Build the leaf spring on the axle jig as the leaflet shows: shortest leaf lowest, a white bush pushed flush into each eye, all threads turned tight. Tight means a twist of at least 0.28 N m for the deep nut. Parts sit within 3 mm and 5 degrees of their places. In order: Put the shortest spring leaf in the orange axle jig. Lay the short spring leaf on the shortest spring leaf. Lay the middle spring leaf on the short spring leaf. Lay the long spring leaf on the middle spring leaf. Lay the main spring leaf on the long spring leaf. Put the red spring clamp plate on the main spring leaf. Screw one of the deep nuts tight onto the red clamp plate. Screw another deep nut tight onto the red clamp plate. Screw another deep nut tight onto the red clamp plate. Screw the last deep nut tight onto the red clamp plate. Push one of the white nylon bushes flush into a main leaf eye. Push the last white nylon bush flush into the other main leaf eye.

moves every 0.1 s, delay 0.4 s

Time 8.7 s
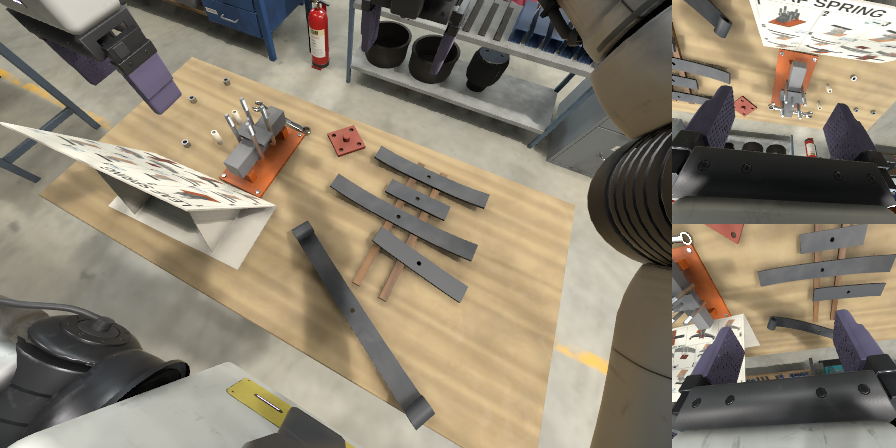C568 R525559340500600500589500454094e556528266 L440553315500600500411500546094e369514276

hold
R500498500 L500498500
R500494500e500494500 L500494500e500494500
R500488500e500487500 L500488500e500488500
R500482500e500482500 L500482500e500482500
R500477500e499480500 L500478500e500479499
R500474500e498478500 L500474500e501477499
R500477500e499478500 L500476500e501478500
R500479500e500479500 L500479500e500479500
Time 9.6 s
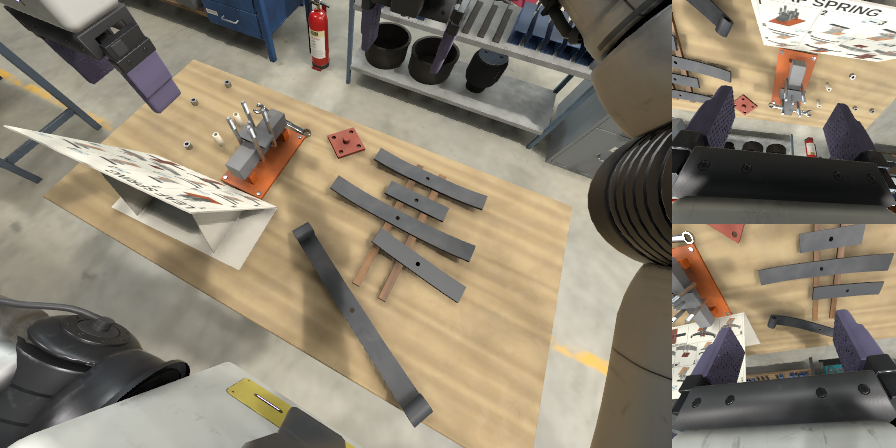C568 R525558340500600500589500454094e556528266 L440552315500600500411500546094e369513276

R500480500e500479500 L500480500e500479500
R500479500e500479500 L500479500e500479500
R500479500e499479500 L500479500e500479500
R500480500e500480500 L500480500e500480500
R500480500e500480500 L500480500e500480500
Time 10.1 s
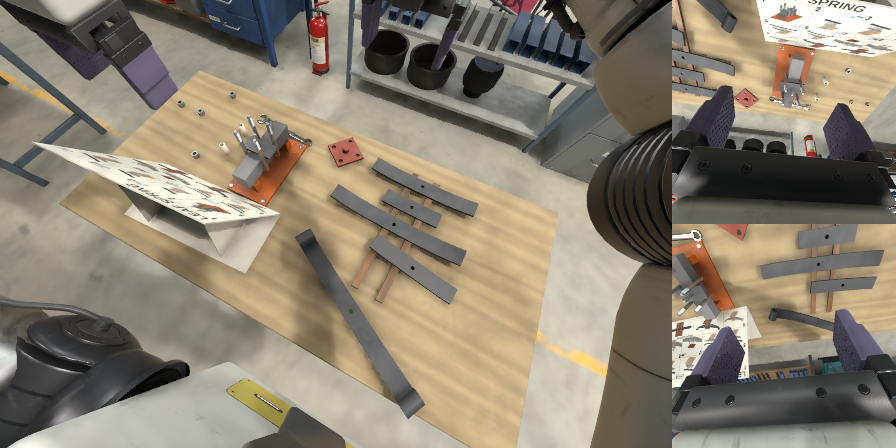C568 R525557340500600500589500454094e555528266 L440551315500600500411500546094e369514275

R500480500e500480500 L500480500e500480501
R500480500e500480500 L500480500e500479500
R500480500e500480500 L500480500e500480500
R500481500e500480500 L500481500e500480500
R500480500e500480500 L500481500e500480501
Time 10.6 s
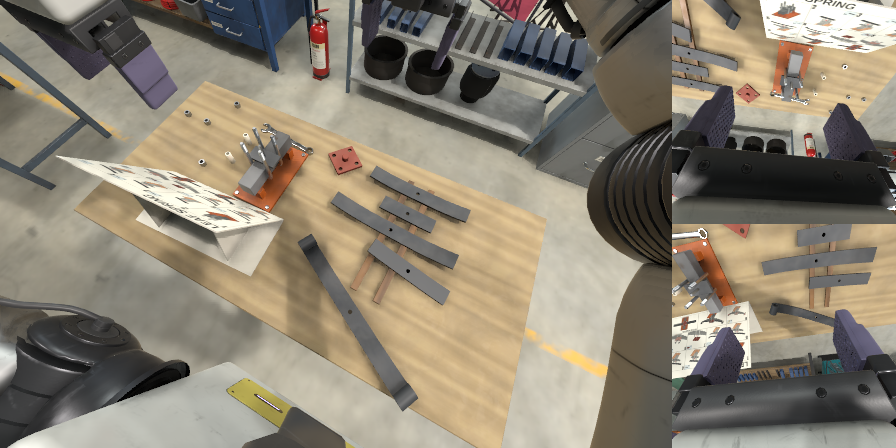C568 R525557340500600500589500454094e555528266 L440551315500600500411500546094e369514275

R500480500e500480500 L500480500e500479500
R500480500e500480500 L500479500e500479500
R500482500e501480500 L500481500e500480501
R500485500e503481501 L500485500e499482502
R500491500e503488501 L500492500e499488502
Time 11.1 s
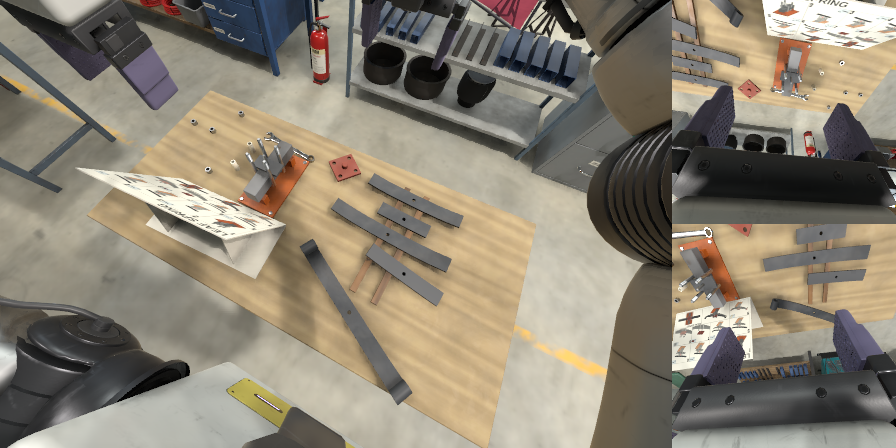C568 R525557340500600500589500454094e555528266 L440551315500600500411500546094e369514275

Re501495500
L500500500
R500499500
hold
hold
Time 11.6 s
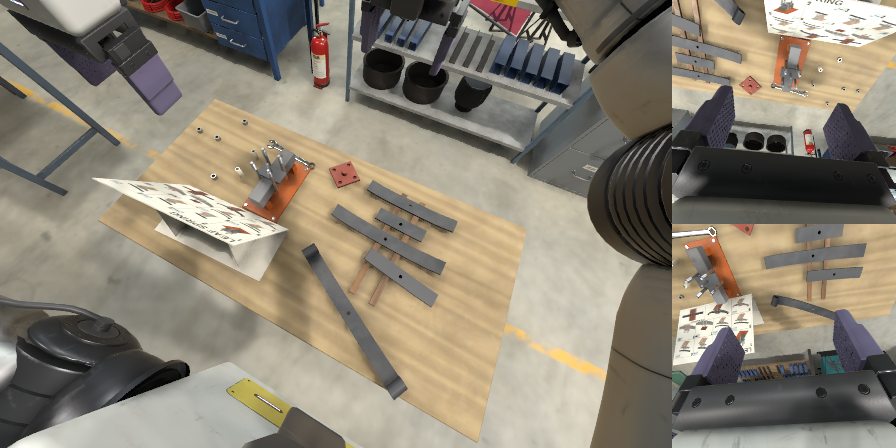C568 R525559340500600500589500454094e556528266 L440553315500600500411500546094e369514276

B500501498
B500504489
B500508475
B500513460
B499518448
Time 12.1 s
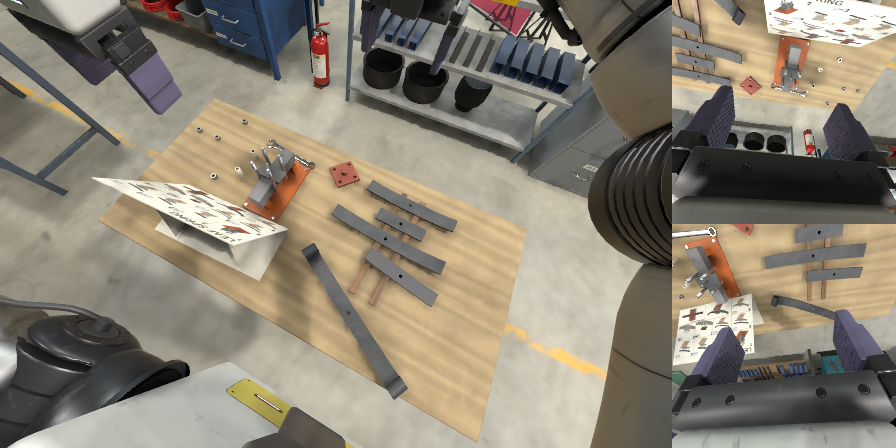C568 R525559340500600500589500454094e556528266 L440553315500600500411500546094e369514276

B498521438
B498524430
B497525426
B494525426
B493523429
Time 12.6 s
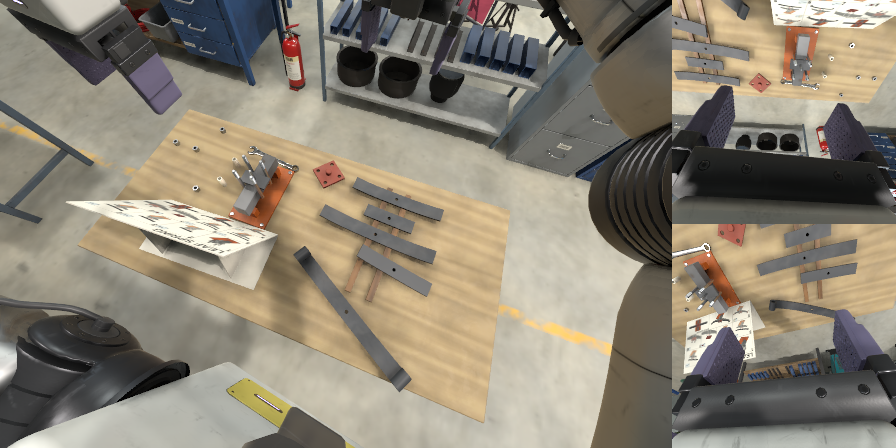C568 R525559340500600500589500454094e556528266 L440553315500600500411500546094e369514276

B493521434
B493518442
B494514454
B495510468
B497505483
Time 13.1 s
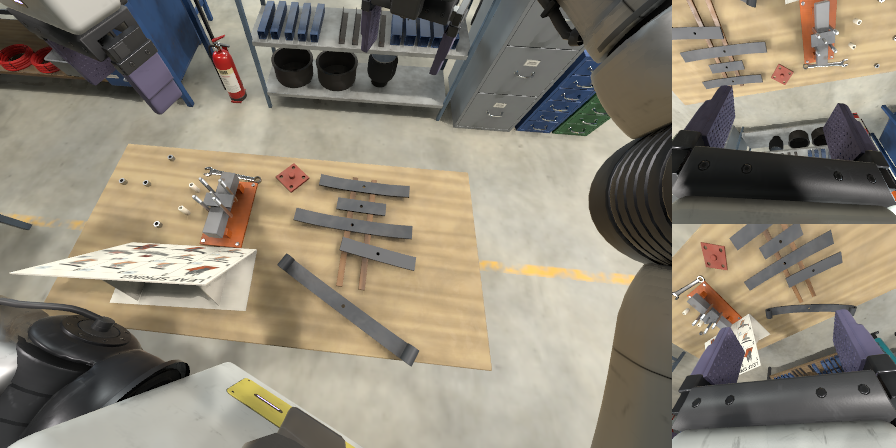C568 R525559340500600500589500454094e556528268 L440553315500600500411500546094e369513273

hold
hold
hold
hold
L490508500502505502460
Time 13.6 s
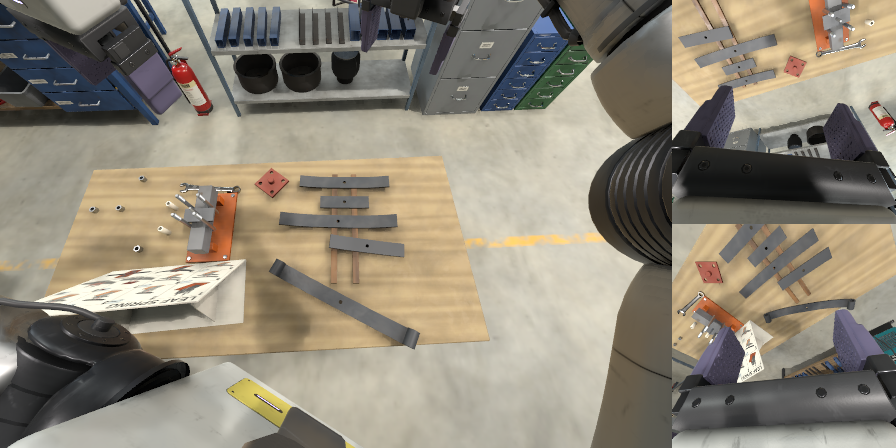C568 R525559340500600500589500454094e556528266 L440553315500600500411500546094e369514276

L479517501503511504460
L468526502504517507460
L461530502505521509460
L463529502505520509460e474547497
L467526501504518508460e479541493
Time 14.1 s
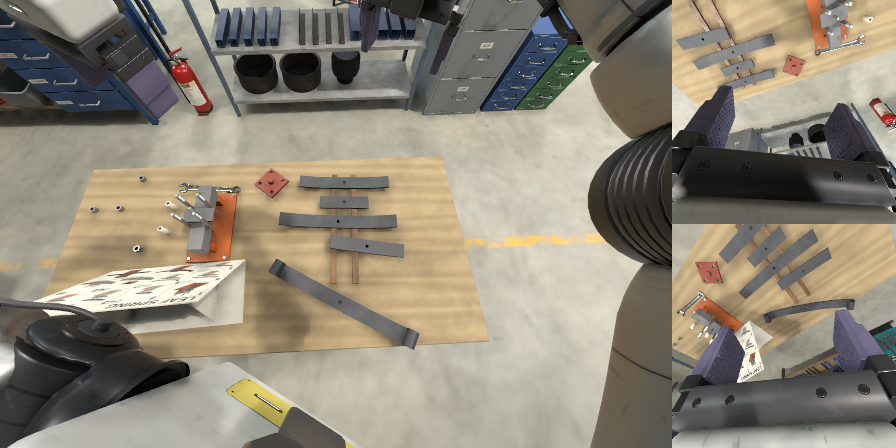C568 R525559340500600500589500454094e556528266 L436556316497600502415497552091e366518276

L469524502504516508500e484529487
L470524502503517509500e486508475
L468525501502517510500e490486463
L464528501502518511500e492481459
L460532501502520512500e494484460
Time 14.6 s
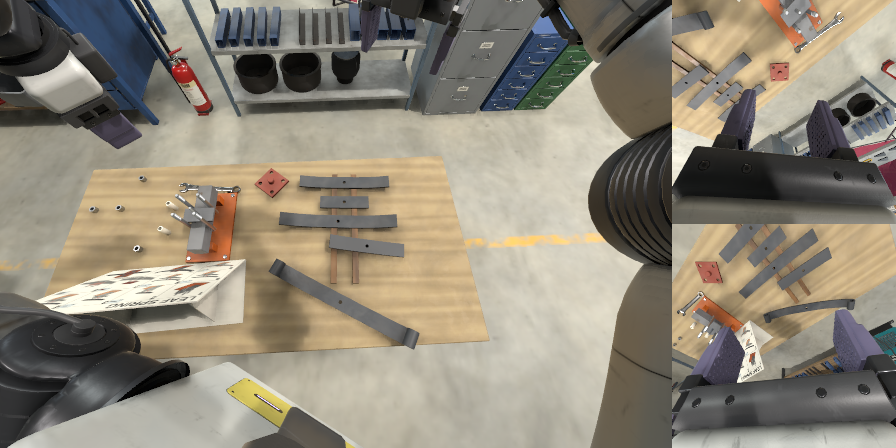C568 R525559340500600500589500454094e556528266 L419570316487598512437482575050e355538275

L458535502502522514500
L457537502502522515500
L458538502501522516500
L460538501500522516500
L461540502499521517500
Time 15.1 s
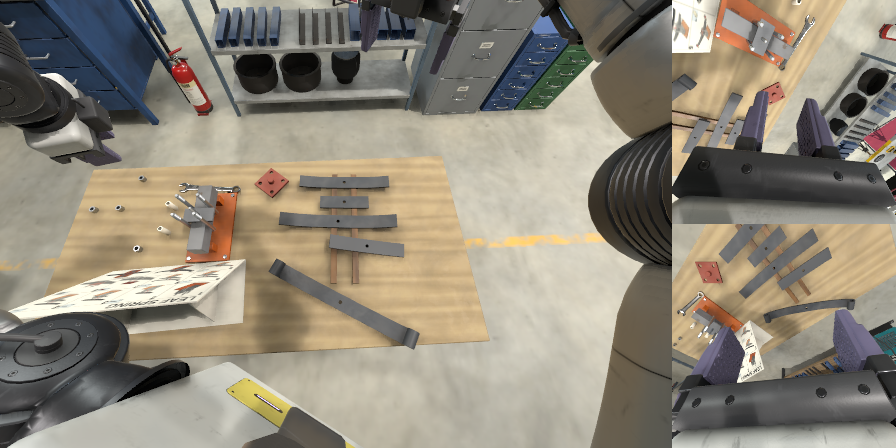C568 R525559340500600500589500454094e556528266 L401585318474594523470470590033e350535258

L463541502498520518500
L465543502498520518500e500503509
L467545502497520518500e498510515
L470547501497519519500
L473548502496518520500
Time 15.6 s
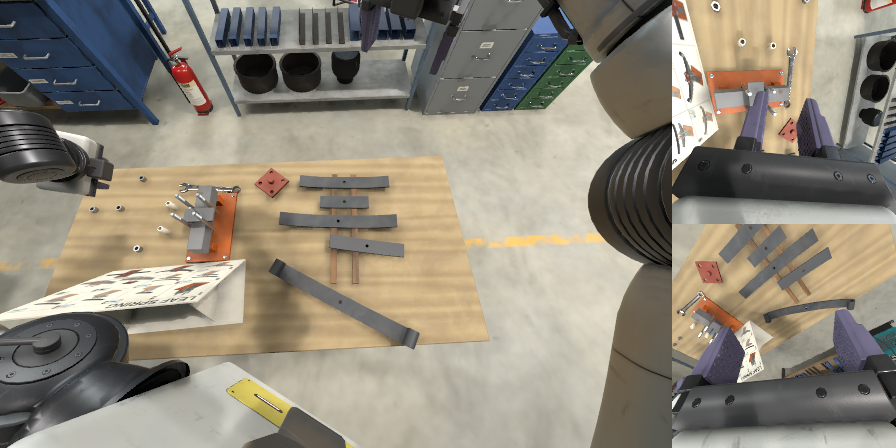C568 R525559340500600500589500454094e556528266 L379606319460584536517468593033e350530247

L477550502496517519500
L481552501496514518500
L486553501497510514500
L491555501498505507500
L496555500
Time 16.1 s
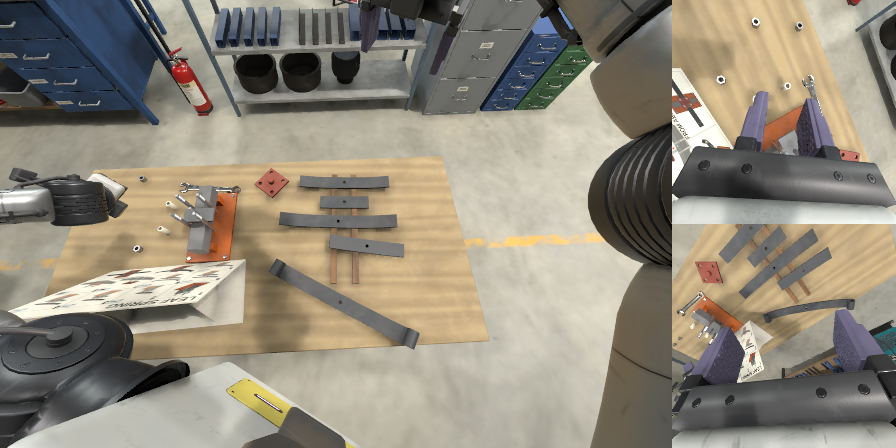C568 R525559340500600500589500454094e556528266 L362633320447570548559490580033e349539260

L499553500
L500547500500500500500
L500536500
L500523500
L500511499
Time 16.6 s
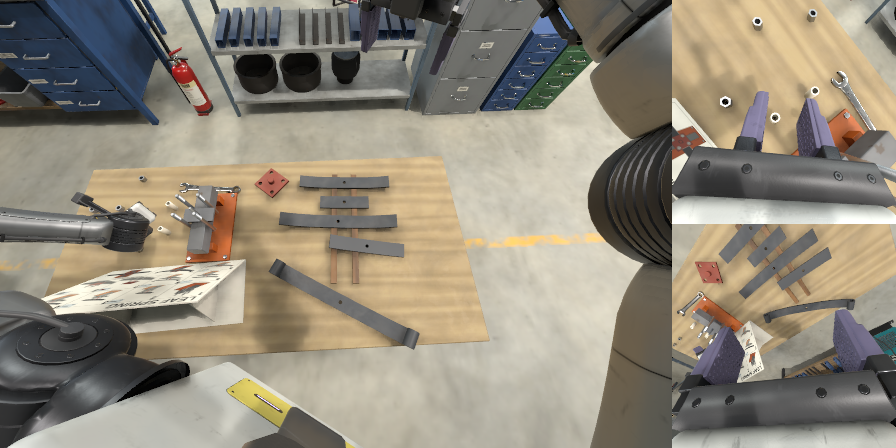C568 R525559340500600500589500454094e556528266 L358662320443564551567500574033e350561276

hold
L500500500
hold
L499503501
L498511503
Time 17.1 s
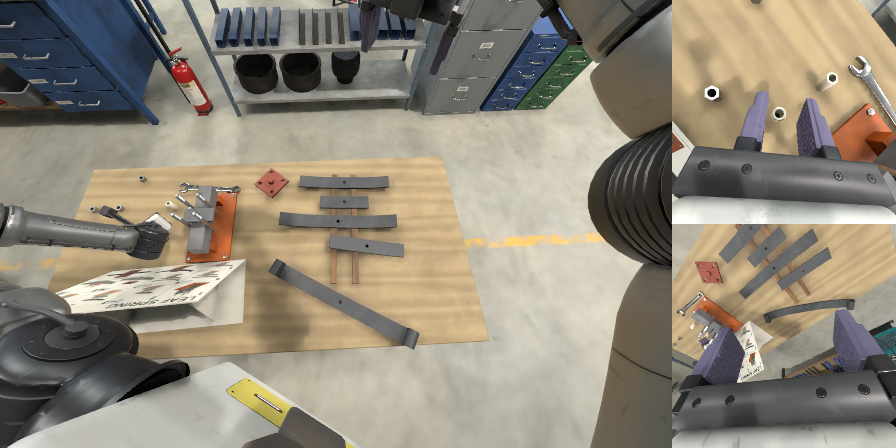C568 R525559340500600500589500454094e556528266 L358673320443564551567500574033e352570280

L496519504
L496521504
L496519503
L497516502
L497512502
hold
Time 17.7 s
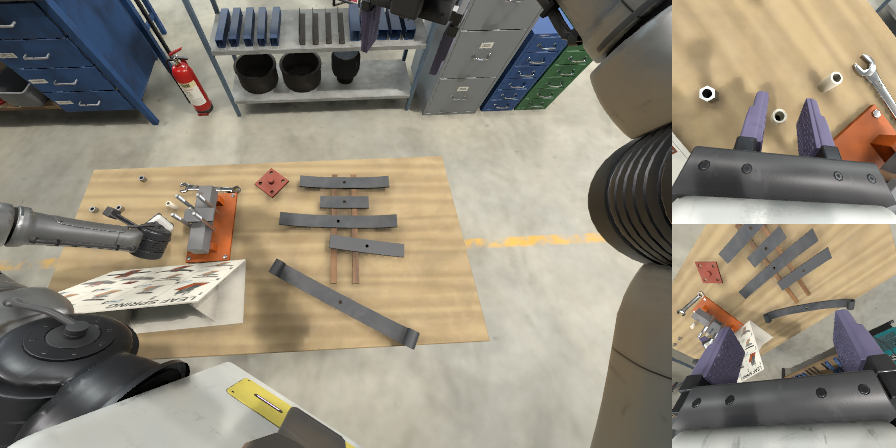C568 R525559340500600500589500454094e556528266 L357679321443564551567500574033e353575281

hold
hold
L500500500500500500467
hold
hold
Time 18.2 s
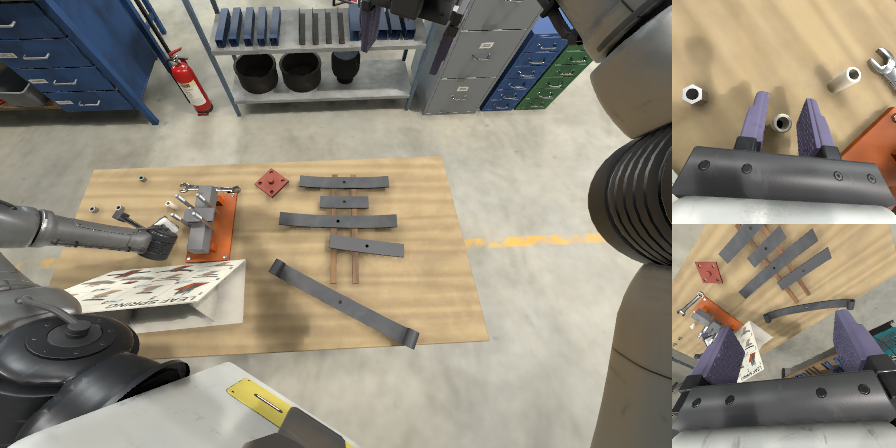C568 R525559340500600500589500454094e556528266 L355685322443564551567500574033e355579283

hold
hold
hold
L500496501
L498488502
L493480506
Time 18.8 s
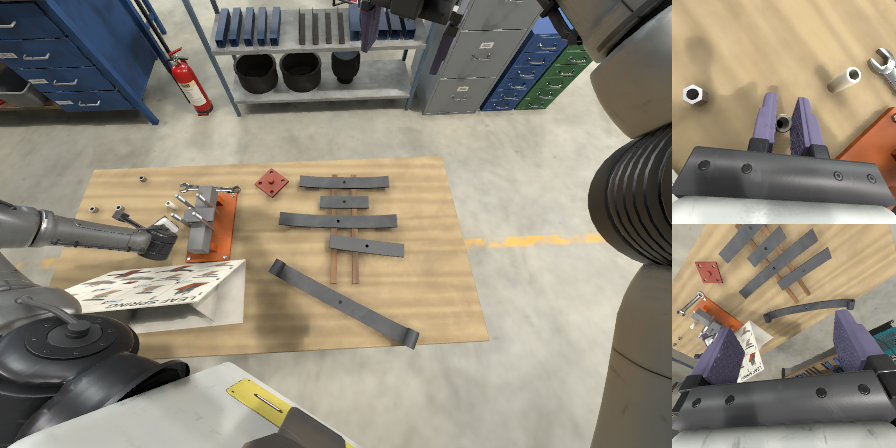C568 R525559340500600500589500454094e556528266 L355685322443564551567500574017e355579283

L483477515
L475481525
L471489534
L474499535
L480510529
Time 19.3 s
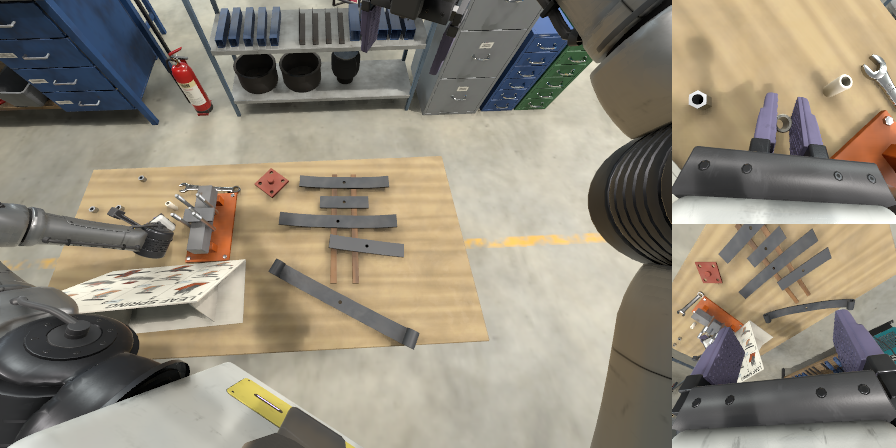C568 R525559340500600500589500454094e556528266 L354680323443564551567500574017e353575282

L487517520
L493518510
L498515503
L500513499
L500510499
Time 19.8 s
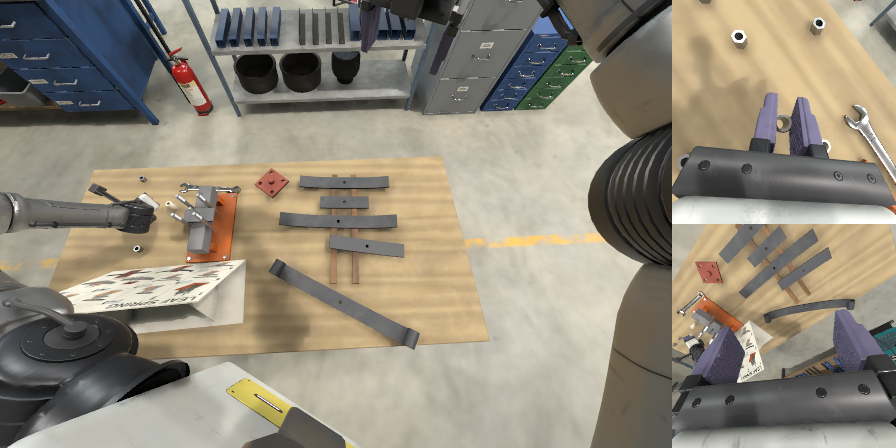C568 R525559340500600500589500454094e556528266 L341677339443565551567500574017e353574282

L500506500
hold
hold
L500500500500500500516
hold
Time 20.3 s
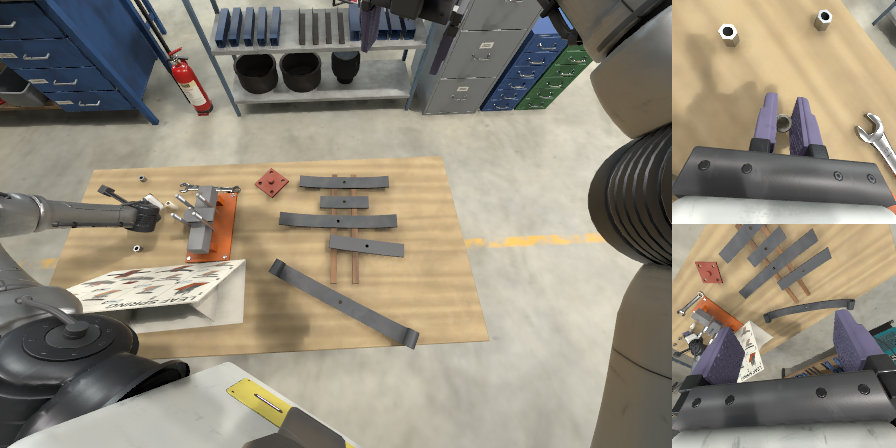C568 R525559340500600500589500454094e556528266 L339684341443564551567500574017e356581284

hold
hold
hold
hold
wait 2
R503502498 L500496500
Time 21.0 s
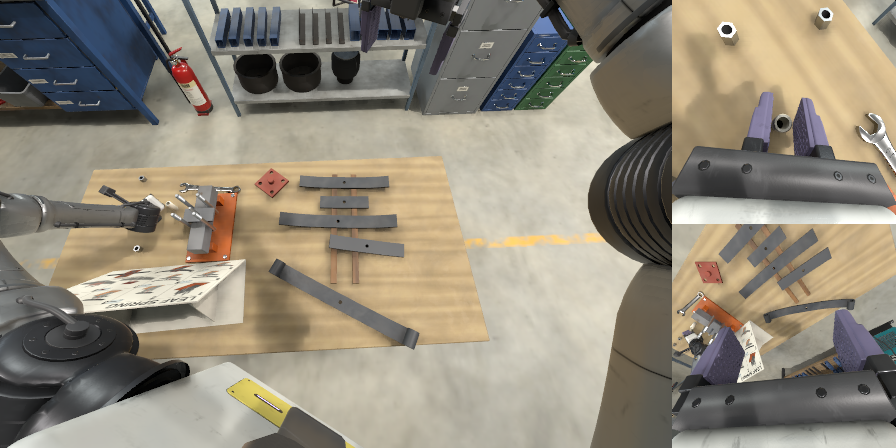C568 R525559340500600500589500454094e556528266 L339685341443564551567500574033e356581284

R511508492 L500485500
R520515485 L501471500500499499500
R529521477 L504458501499498495500
R535525472 L510453504499497492500
R538527471 L521456510498495491500e492472486
R539527470 L534467517498495490500
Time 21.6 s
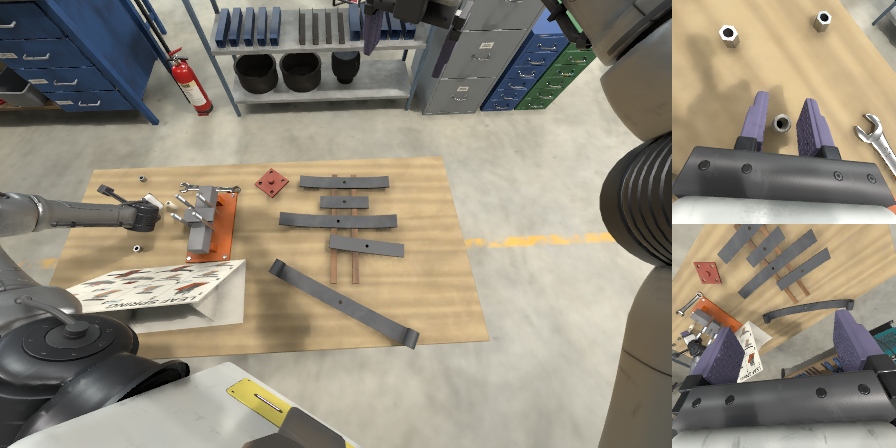C568 R527560339500600500589500454094e560528265 L339682341443564552567500574033e355579283

R539527470e544506474 L543479522498495490500
R539527470e541506472 L548490524498495491500
R538527471 L551498525497495491500
R538527471 L551503523497494491500
R537527471 L552506519498494491500
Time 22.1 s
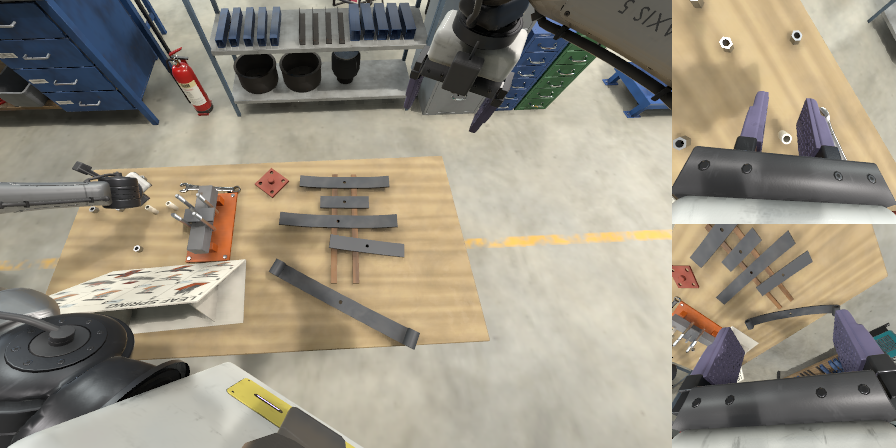C568 R547575323500600500589500454094e591530251 L350659346450574546561492579033e351564278

R533524474 L554508514498495491500
R525518481 L556509510497495491500
R516511488 L556508507497494492500
R507505494 L556508504497493492500
L556509501497494492500
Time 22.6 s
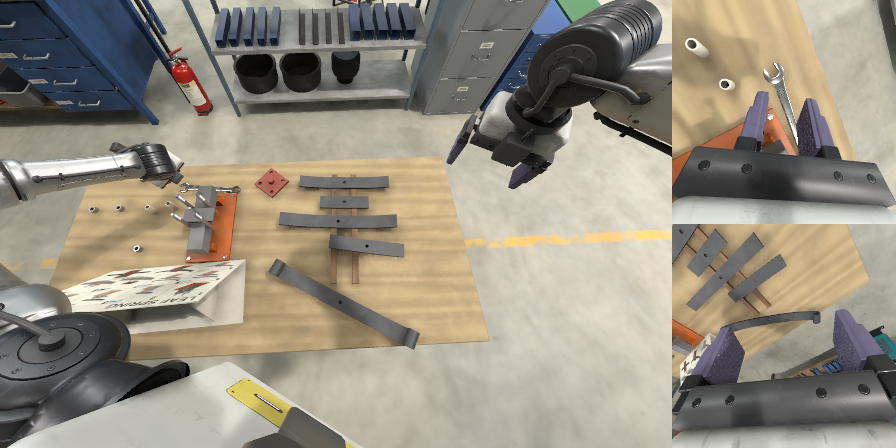C568 R566589307500600500589500454094e610536236 L377659358459583538551487585033e357576288

R500500500 L556509499497494492500
L556509497497494492500e525519520
L556509496496494492500
L556509495496493492500
L556510493496493492500
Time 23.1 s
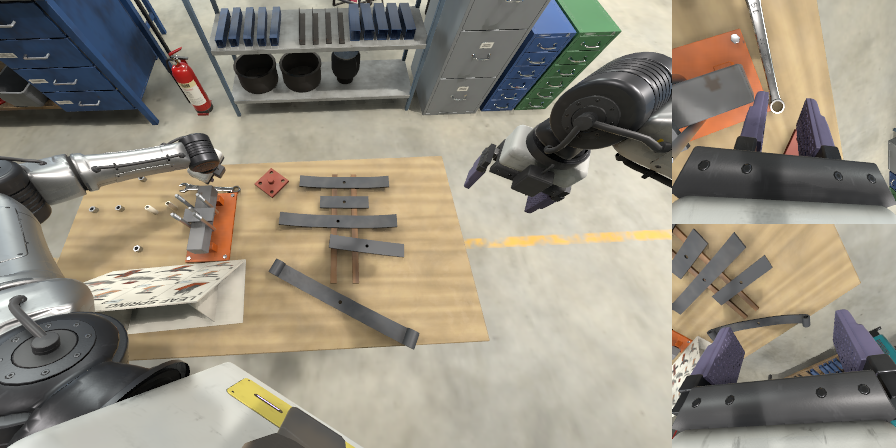C568 R572593303500600500589500454094e613538233 L404664360468590529540485590033e366586296

L556510492496494492500
L556509491496494493500
L556509491496493493500
L555509490495493493500
L555509490495493493500
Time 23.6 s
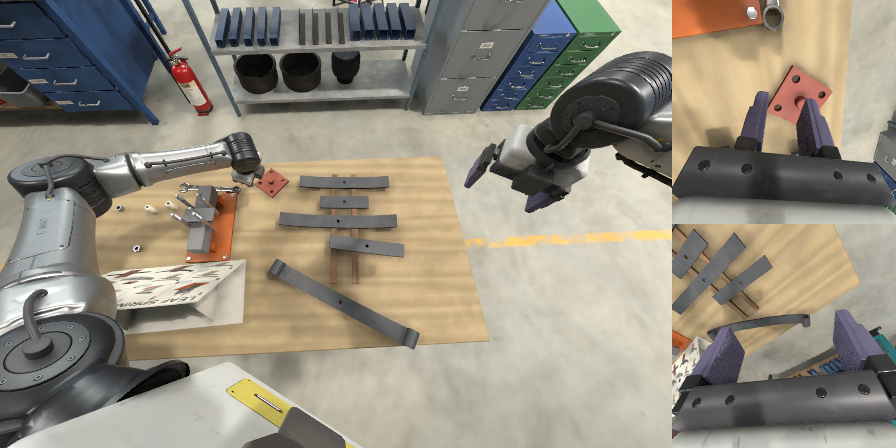C568 R572593303500600500589500454094e613538233 L434668358478596520527486595033e380597306

L555509490495493493500
L555509490495493493500
L553509490496494494500
L546507491496495494500e534511504
L536505493497496495500e526507503
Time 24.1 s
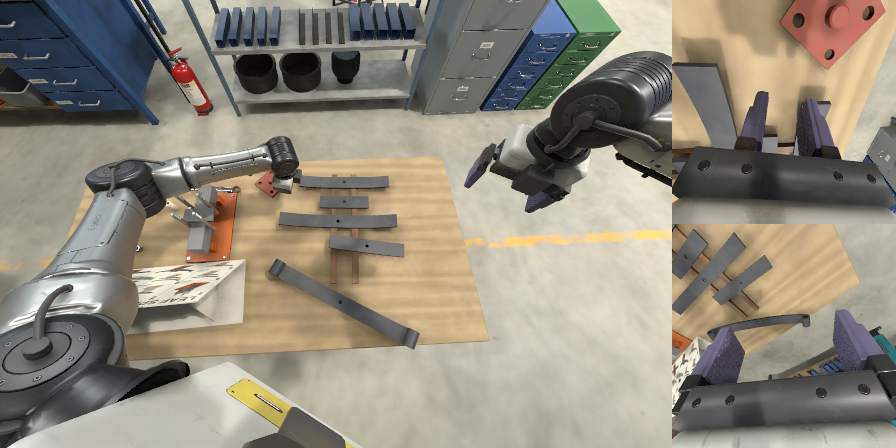C568 R572593303500600500589500454094e613538233 L464673353489599510513492599033e398608312

Re499497500 L523503495498497497500
L510503497
L502501499
hold
hold
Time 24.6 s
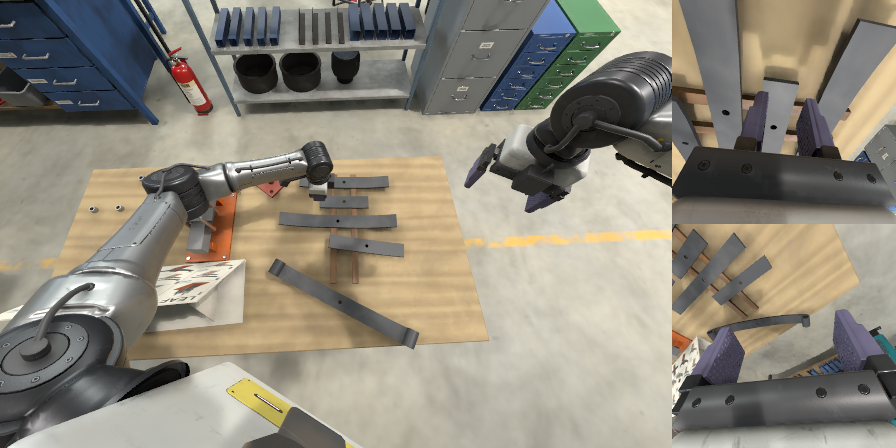C568 R572593303500600500589500454094e613538233 L489677348499600501502499600033e416616314

hold
L500507500500500500524
L500515501
L501523500
L501525500
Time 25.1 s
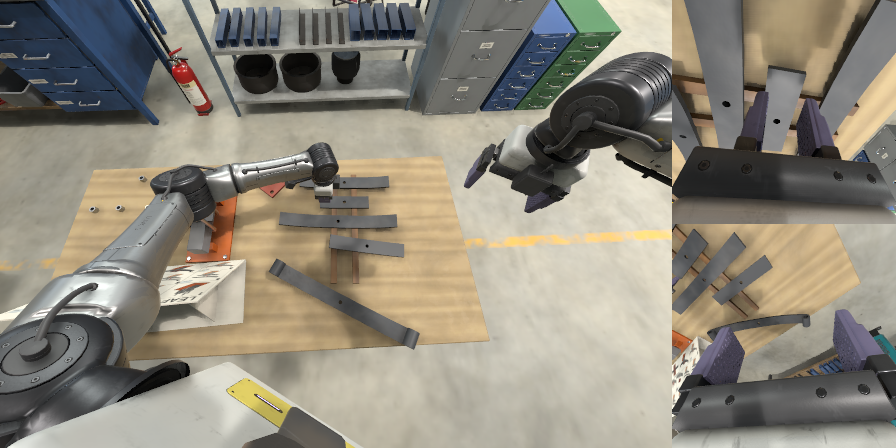C568 R572593303500600500589500454094e613537233 L492678347500600500501500600033e419617314

L500518500
L500510500
L500508500
L500510500
L500508500
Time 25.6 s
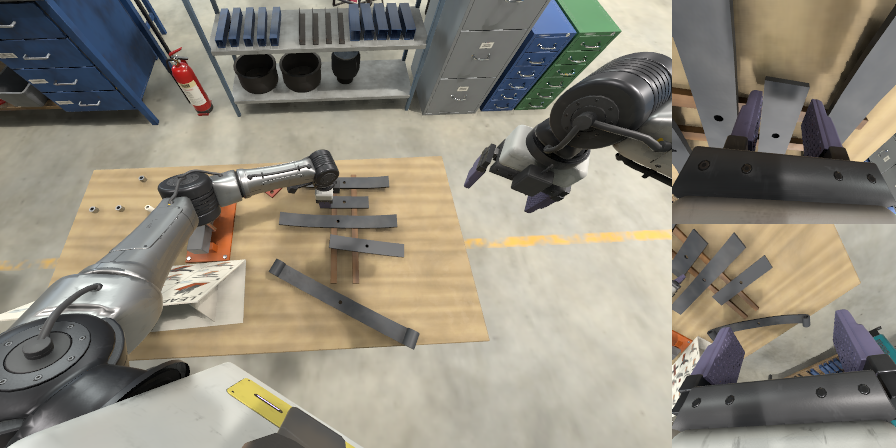C568 R572593303500600500589500454094e613537233 L492686348500600500501500600048e421620312

hold
hold
hold
L500499500500500500460
L500499500500500500460
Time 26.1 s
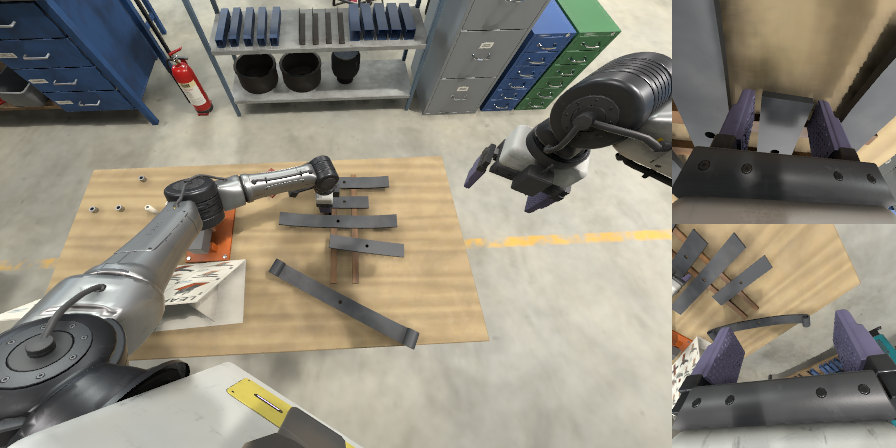C568 R572593303500600500589500454094e613537233 L492692348500600500501500600057e422622311

L500500500500500500460
hold
L500500500500500500460
L500500500500500500460
L500499500500500500490
L500493500500500500490
L499486500500500500490
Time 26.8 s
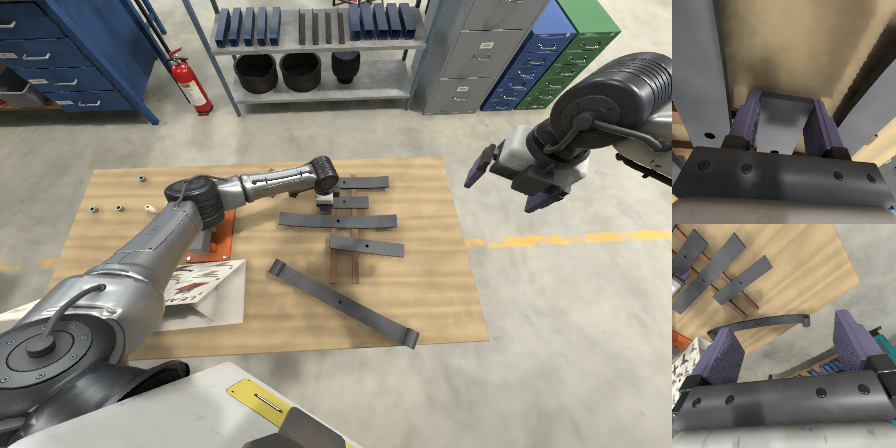C568 R572593303500600500589500454094e613537233 L492692348500600500501500600045e422622311

L495481500
L490479499
L482479497
L476478496
L469476494499499499500
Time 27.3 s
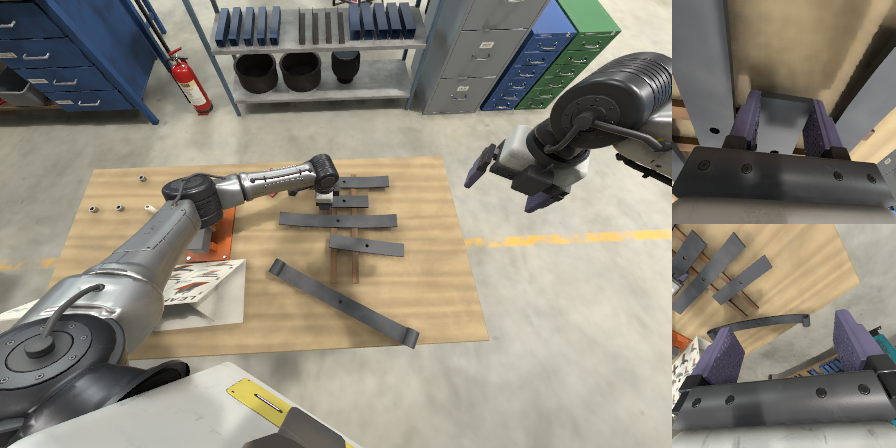C568 R572593303500600500589500454094e613537233 L491688347499600500501500600045e422621312

L464473493
L459472492500499499500
L456472492
L455472492500499499500
L455472491
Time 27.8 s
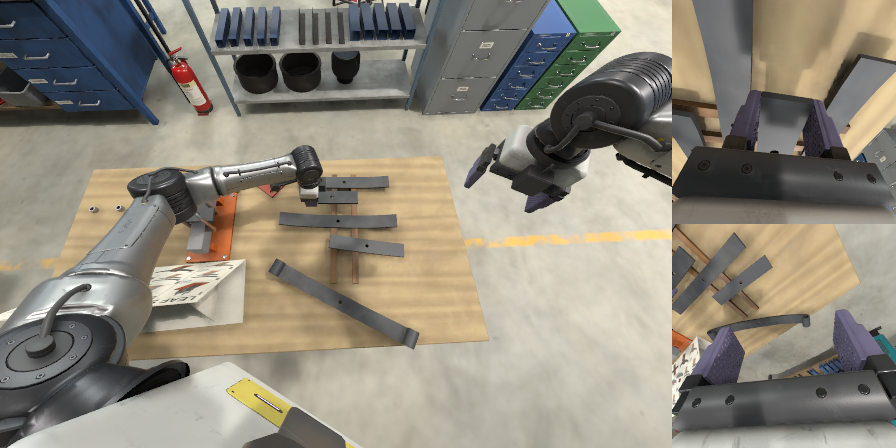C568 R572593303500600500589500454094e613537233 L479677345499600500500500600045e409616312

L455473491
L454474492
L454474492500499500500
L454474492
L454476491499499499500
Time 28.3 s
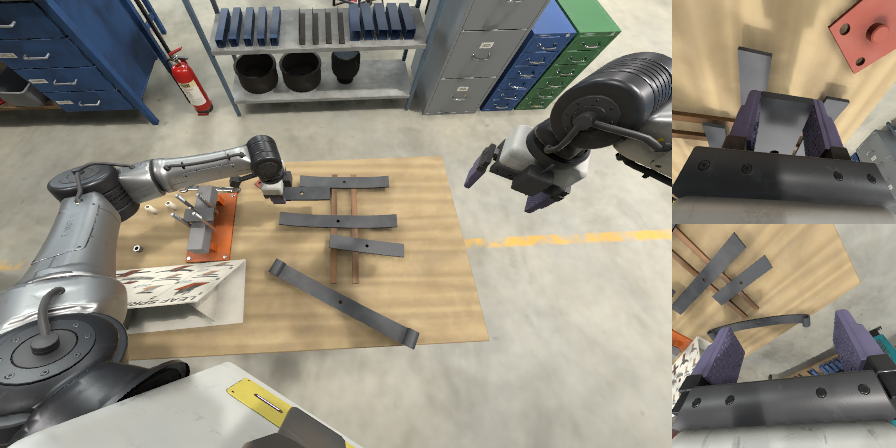C568 R572593303500600500589500454094e613537233 L456663340500600501499499600045e385604307

L452477491
L452478491500499499500
L451480491
L451483491500499499500
L450486491
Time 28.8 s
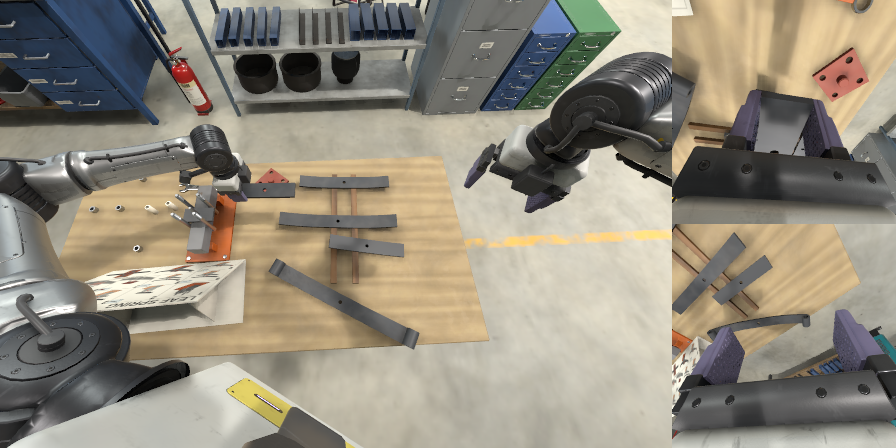C568 R572593303500600500589500454094e613537233 L431650335499600500498500600045e365586296

L449491491500499500500e486462470
L449497490500499500500
L452503491500499499500
L455507492500499499500
L463509494
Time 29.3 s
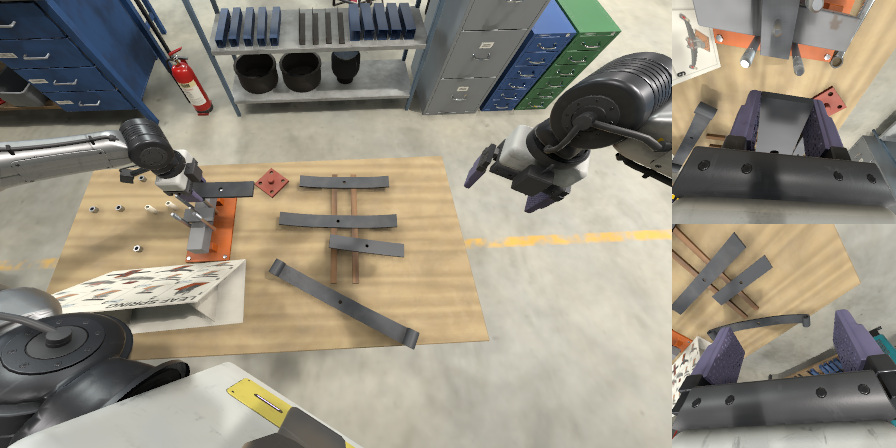C568 R572593303500600500589500454094e613537233 L405642330500600500497500600045e353563280

L471510495
L482511497
L491511498
L497506500
L500501500500499499500
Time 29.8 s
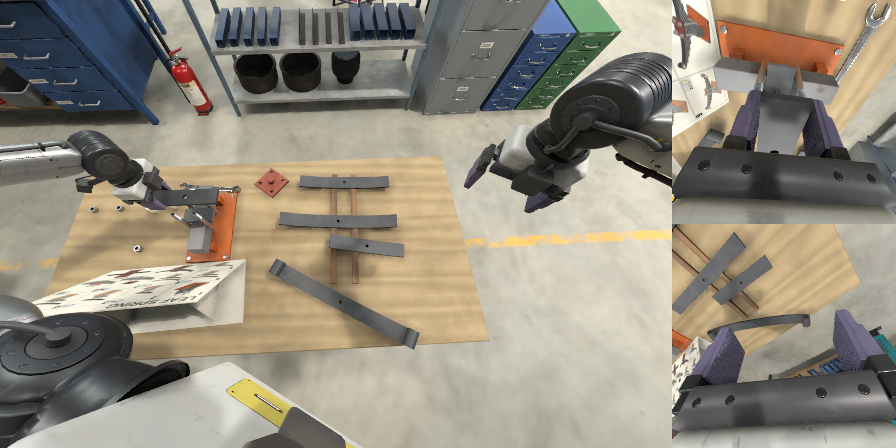C568 R572593303500600500589500454094e613537233 L382645326500600500496500600045e349550270

hold
hold
L501506501
L501513501
L501516500
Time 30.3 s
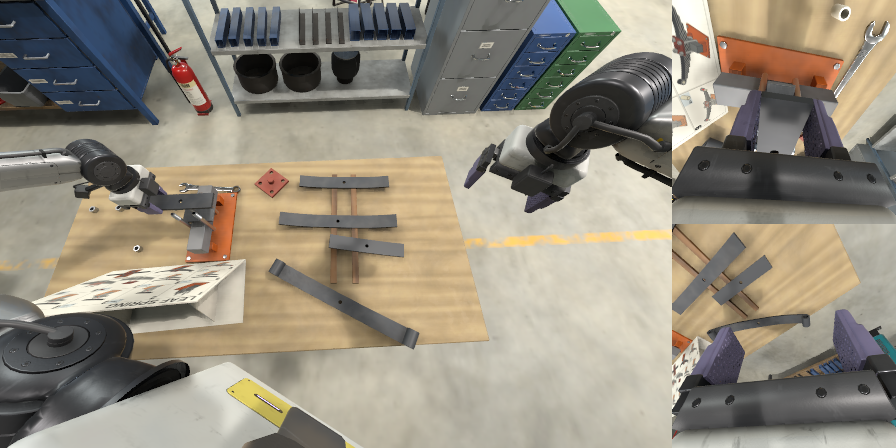C568 R572593303500600500589500454094e613537233 L378649325499600500495500600045e349550270

L500516500
L501517501
L501517500
L500516500
L500517500
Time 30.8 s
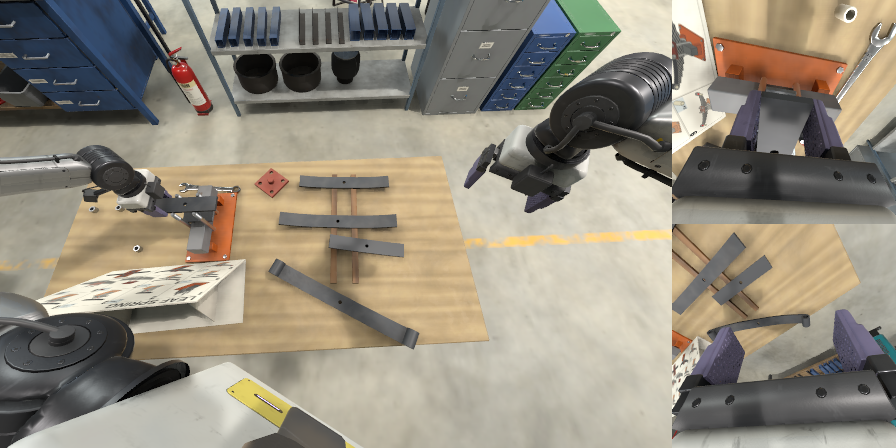C568 R572593303500600500589500454094e613537233 L379656325499600500495500600045e350554273

L500517500
L500516501
L501513500
L500509500
L500504500
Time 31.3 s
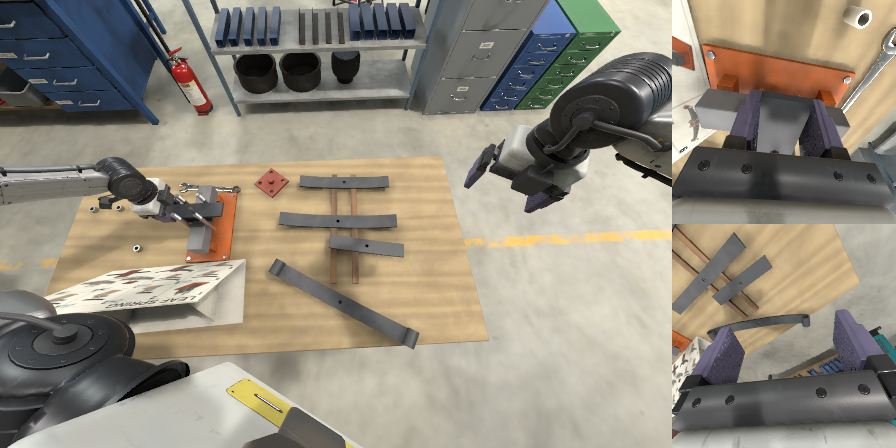C568 R572593303500600500589500454094e613537233 L379665325499600500495500600045e350559276

hold
hold
L500499500500500499500
hold
hold
hold
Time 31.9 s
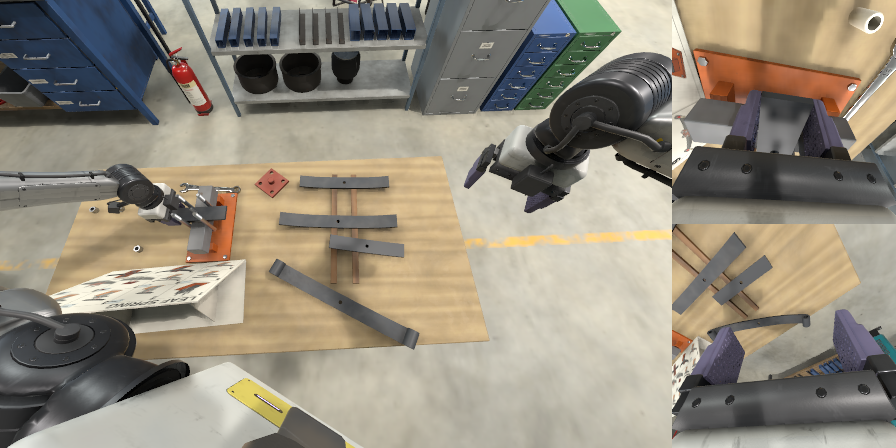C568 R572593303500600500589500454094e613537233 L379670325500600500495500600045e351563278

hold
hold
hold
hold
L500500500500500500510
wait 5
R502500499 L500497500
